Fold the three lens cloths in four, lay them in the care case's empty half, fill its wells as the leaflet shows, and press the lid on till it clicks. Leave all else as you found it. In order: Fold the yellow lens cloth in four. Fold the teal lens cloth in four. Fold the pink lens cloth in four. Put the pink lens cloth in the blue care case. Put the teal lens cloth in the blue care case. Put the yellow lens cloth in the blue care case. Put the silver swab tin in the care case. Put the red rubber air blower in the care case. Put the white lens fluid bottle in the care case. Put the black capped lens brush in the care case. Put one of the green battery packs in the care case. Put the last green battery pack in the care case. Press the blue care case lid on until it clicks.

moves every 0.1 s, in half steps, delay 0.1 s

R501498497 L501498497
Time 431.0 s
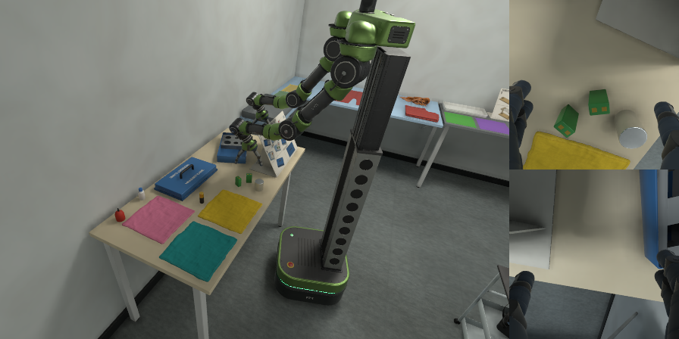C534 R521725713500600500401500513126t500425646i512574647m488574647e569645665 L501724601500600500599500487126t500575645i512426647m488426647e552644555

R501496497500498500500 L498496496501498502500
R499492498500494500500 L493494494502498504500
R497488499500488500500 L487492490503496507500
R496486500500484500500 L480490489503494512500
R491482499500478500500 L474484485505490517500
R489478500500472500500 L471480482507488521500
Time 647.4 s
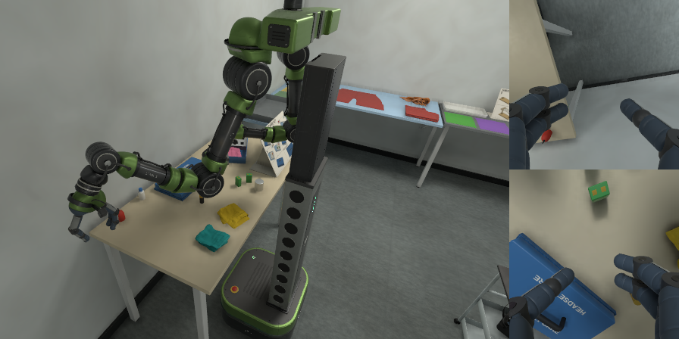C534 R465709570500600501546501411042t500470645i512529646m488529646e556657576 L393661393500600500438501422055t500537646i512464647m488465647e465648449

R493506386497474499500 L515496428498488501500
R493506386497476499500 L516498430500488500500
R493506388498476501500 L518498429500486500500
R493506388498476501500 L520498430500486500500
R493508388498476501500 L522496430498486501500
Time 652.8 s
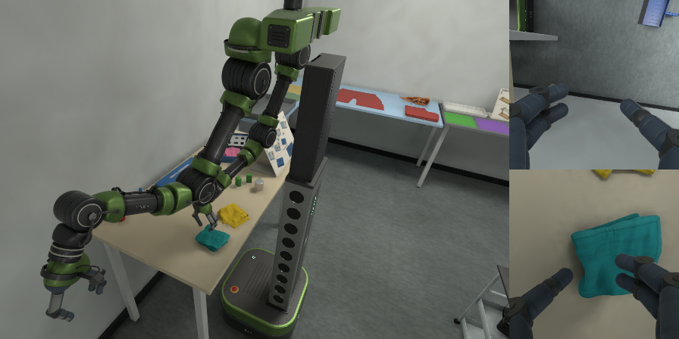C534 R456738480511599494589488455045t500468645i512530646m488530646e516646538 L409660341500600500466500406055t500537646i512464647m488465647e463636424

R502512499
R502512499
R502512499
R502512499
R501512497
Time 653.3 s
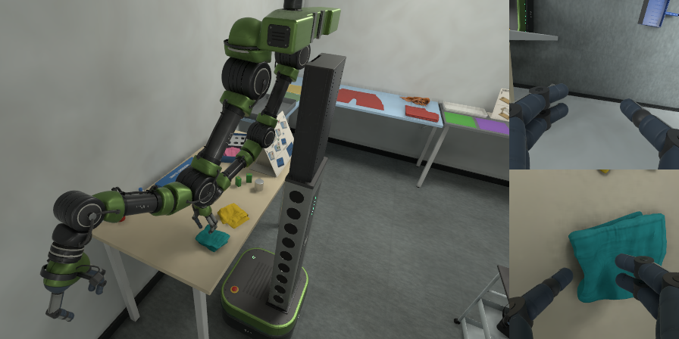C534 R456741480512599494589487455045t500468645i512530646m488530646e514645536 L409660341500600500466500406055t500537646i512464647m488465647e463636424

R501512497497500499500
R501512497
R502512499
R502512499
R502512499
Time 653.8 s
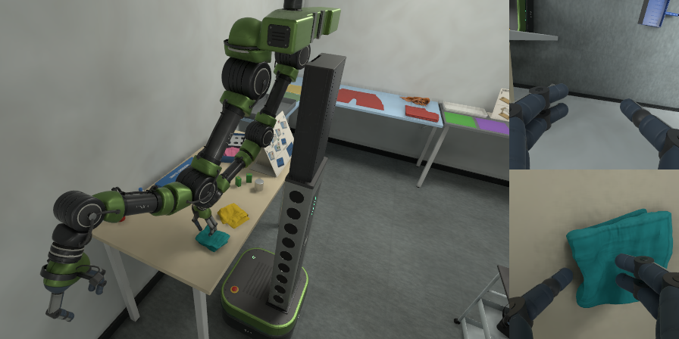C534 R456744479512599493588486456045t500468645i512530646m488530646e512643534 L409660341500600500466500406055t500537646i512464647m488465647e463636424

R504512498
R504512500
R504510500
R503510501
R503506501
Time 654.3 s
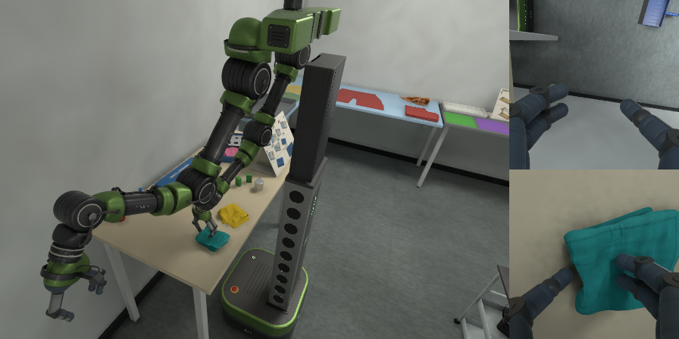C534 R456747479512599493588486456045t500468645i512530646m488530646e510641531 L409660341500600500466500406055t500537646i512464647m488465647e463636424

hold
hold
hold
Rt500504500i500496500m500496500
Rt500505500i500495500
Rt500505500m500495500
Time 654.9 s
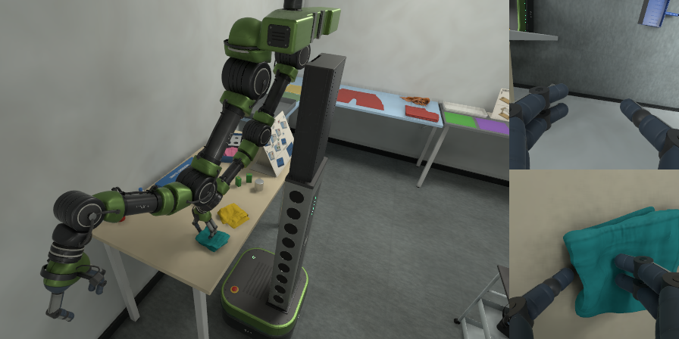C534 R456747479512599493588486456038t500472645i512527646m488527646e510640530 L409660341500600500466500406055t500537646i512464647m488465647e463636424

Rt500505500i500495500m500496500
Rt500505500i500495500m500496500
Rt500505500m500496500
Rt500505500i500495500m500496500
Rt500505500i500496500m500496500
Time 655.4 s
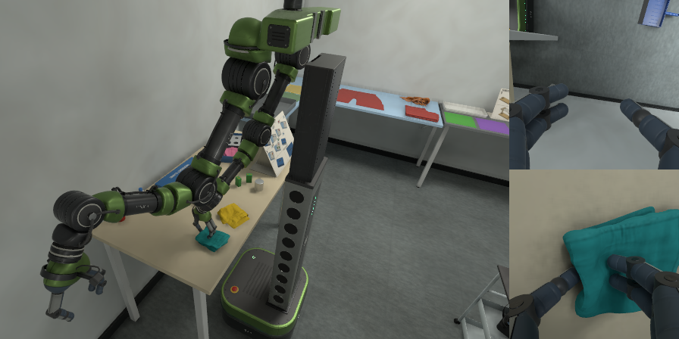C534 R456747479512599493588486456026t500479645i512521646m488522646e510640530 L409660341500600500466500406055t500537646i512464647m488465647e463636424

Rt500505500i500496500m500496500
Rt500505500i500495500m500496500
Rt500505500m500496500
Rt500505500i500495500m500496500
Rt500505500i500495500m500496500
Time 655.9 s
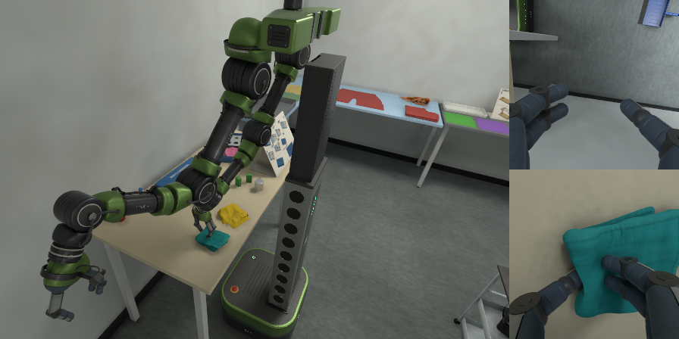C534 R456747479512599493588486456011t500487645i512514646m488516646e510640530 L409660341500600500466500406055t500537646i512464647m488465647e463636424

Rt500505500i500495500m500496500
Rt500505500i500495500m500496500
Rt500505500i500495500m500496500
Rt500505500i500495500m500495500
Rt500506500i500494500m500495500
Rt500502499i500492499m500494499
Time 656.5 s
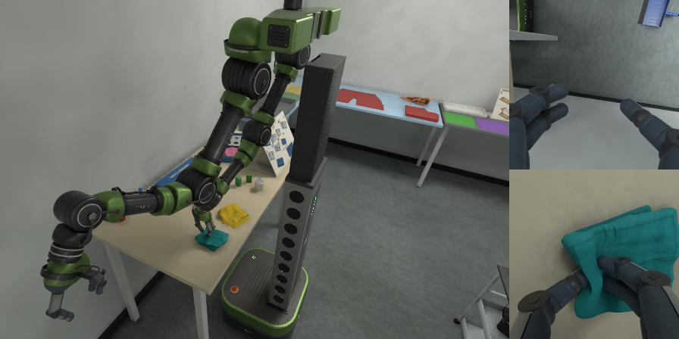C534 R456747479512599493588486456003t500491647i512510648m488512648e510640530 L409660341500600500466500406055t500537646i512464647m488465647e463636424

Ri500491498m500492499
Ri500496498
Rm500492499
Rm500491498
Rt500509496i500492497m500492497
Rt500521490i500483493m500484492
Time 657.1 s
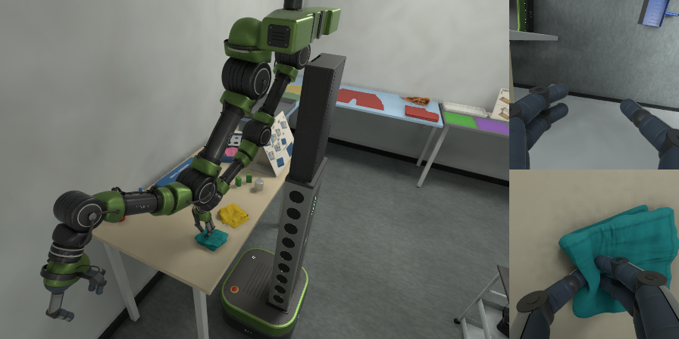C534 R456747479512599493588486456001t500489647i512507647m488508648e510640530 L409660341500600500466500406055t500537646i512464647m488465647e463636424

Rt500530482i500476488m500477487
Rt500533479i500474486m500474485
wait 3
R503492501
R501486502
R502476504m500475486
R501468506503500501500t500531480
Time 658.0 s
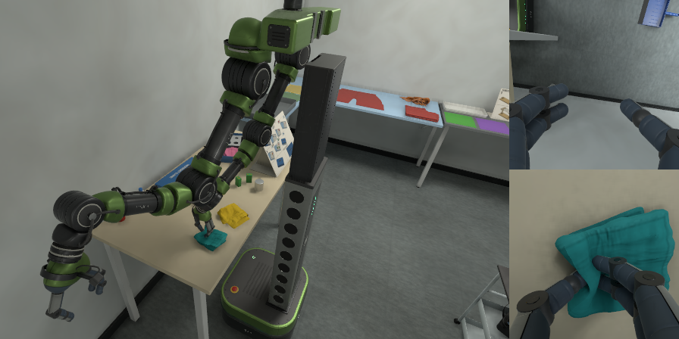C534 R456746479512599493588486456000t500490646i512506647m488507647e511642532 L409661341500600500466500406055t500537646i512464647m488465647e463636424

R500458504503500503500
R500450504
R501442506502500506500
R499438509502500506500
R498436512503502507500
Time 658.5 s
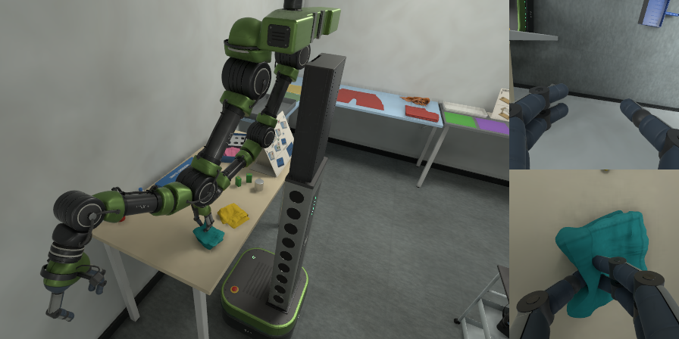C534 R455736480510599495589489455000t500490646i512506647m488507647e516647538 L409661341500600500466500406055t500537646i512464647m488465647e463636424

R498436512502504506500
R502438514504504505500
R500438515504506505500
R502440521505508507500
R502442525503508507500
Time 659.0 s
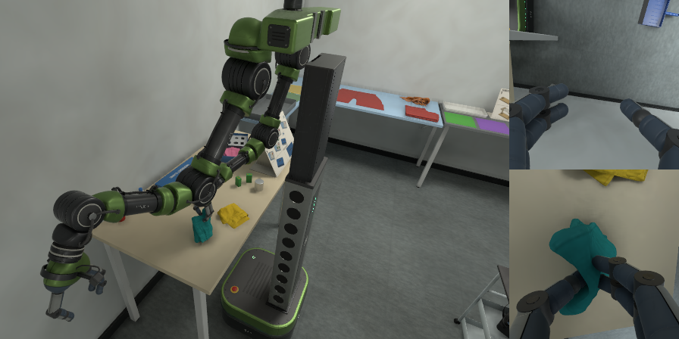C534 R454722483505600497588494452000t500490646i512506647m488507647e520649543 L409660341500600500466500406055t500537646i512464647m488465647e463636424

R507448536502510506500
R507454543502510506500
R510462548503512503500
R510470548503512503500
R510478544503510501500
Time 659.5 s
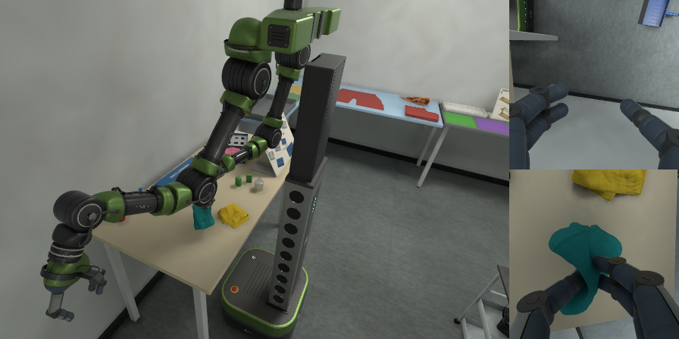C534 R455712491501600499584498445000t500490646i512506647m488507647e525653550 L409660341500600500466500406055t500537646i512464647m488465647e463636424

R509484537503508501500
R508488529501508502500
R508492523
R506496515
hold
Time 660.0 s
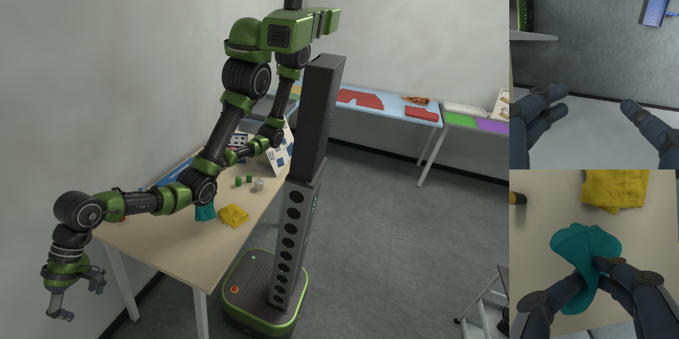C534 R457709498500600500580500441000t500490646i512506647m488507647e527654554 L409660341500600500466500406055t500537646i512464647m488465647e463636424

hold
R503498501
hold
hold
hold
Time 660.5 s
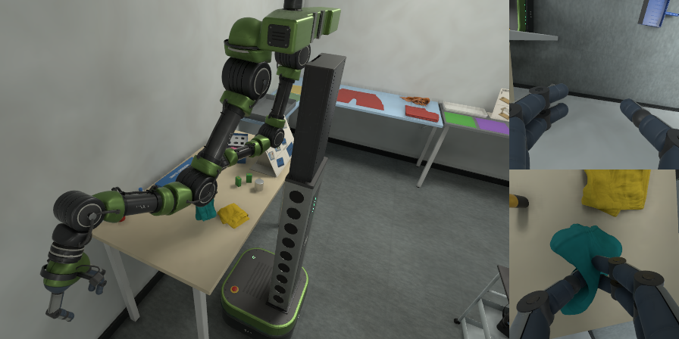C534 R457709498500600500580500441000t500490646i512506647m488507647e527654554 L409660341500600500466500406055t500537646i512464647m488465647e463636424

hold
hold
hold
hold
hold
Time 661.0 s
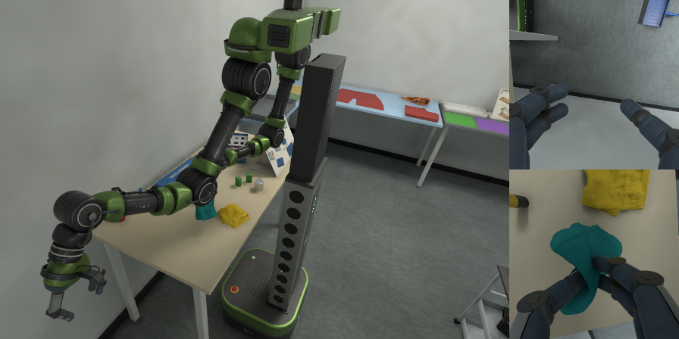C534 R457709498500600500580500441000t500490646i512506647m488507647e527654554 L409660341500600500466500406055t500537646i512464647m488465647e463636424

hold
hold
hold
hold
hold
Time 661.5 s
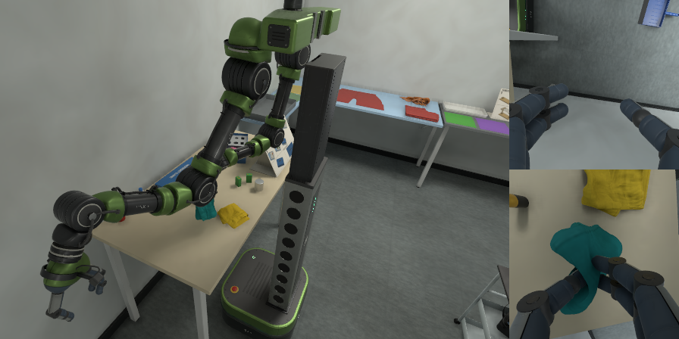C534 R457709498500600500580500441000t500490646i512506647m488507647e527654554 L409660341500600500466500406055t500537646i512464647m488465647e463636424

hold
hold
hold
R504498509500502500500
R507496517500504500500
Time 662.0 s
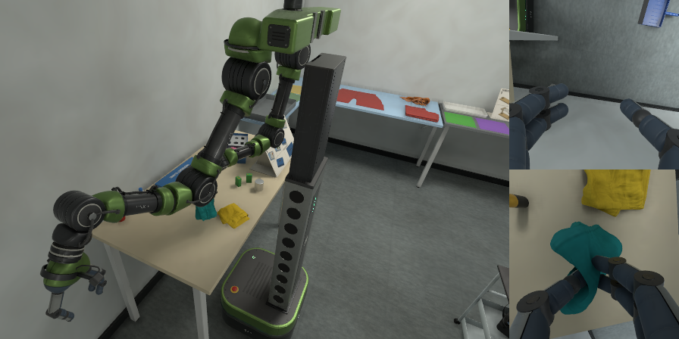C534 R457709498500600500580500441000t500490646i512506647m488507647e527654554 L409660341500600500466500406055t500537646i512464647m488465647e463636424

R509494527500506500500
R510494535500508500500
R513492547500510500500
R515490555500512500500
R516490563503514501500
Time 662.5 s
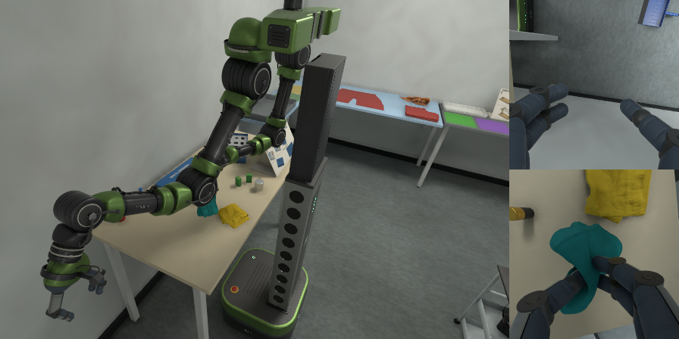C534 R458708505500600500577499436000t500490646i512506647m488507647e531655559 L409660341500600500466500406055t500537646i512464647m488465647e463636424

R516488567503516501500
R516490569500516500500
R517490571500516500500
R517490571500516500500
R515490572503516501500
